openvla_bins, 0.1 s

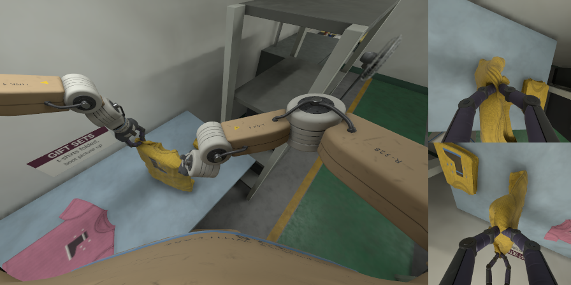R -118 77 569, -39 10 91, -47 83 -29, 0, tips 0 -6 147, 0 10 148. L -327 -10 636, -3 33 94, 47 -83 30, 0, tips 0 5 146, 0 -11 148. Base. Head 0 52. Camera 813, 0 -61 -79

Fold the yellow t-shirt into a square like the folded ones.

128 128 128 128 128 128 0 128 128 128 128 128 128 128 128 128 128 128 128 1 128 128 128 128 128 128 128 128 128 128 128
